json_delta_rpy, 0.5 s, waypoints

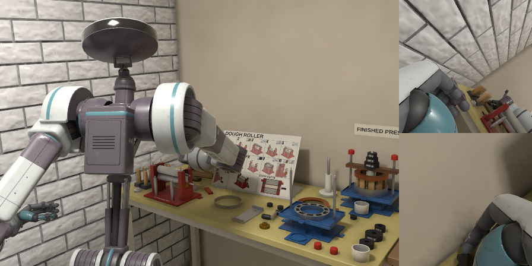R 993 -94 25, 79 23 -57, 26 -97 -3, 10, tips 21 37 153, 23 80 155, 9 55 81. L 135 370 82, 46 -89 -4, -89 -46 -3, 60, tips 21 -18 153, 30 -98 155, 6 -98 154. Base. Camera -1166 -510 675, 96 20 -20, 19 -98 -5

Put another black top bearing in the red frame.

{"right": {"position": {"x": -3.1, "y": 23.3, "z": 58.5}, "rotation": {"roll": -6.9, "pitch": 17.8, "yaw": 16.8}, "grip": 0.00, "thumb": {"thumb_x": 1.2, "thumb_y": 15.3, "thumb_z": -3.9}, "index": {"index_x": 2.0, "index_y": -14.2, "index_z": -4.0}, "middle": {"middle_x": 0.0, "middle_y": 0.0, "middle_z": -2.5}}, "left": {"position": {"x": -0.1, "y": -0.1, "z": 0.3}, "thumb": {"thumb_x": 0.1, "thumb_y": -0.3, "thumb_z": 0.0}, "index": {"index_x": 0.0, "index_y": -0.2, "index_z": 0.0}, "middle": {"middle_x": 0.0, "middle_y": 0.1, "middle_z": 0.0}}, "base": {"forward": 0.1, "left": 0.1, "turn_left": 0.0}}
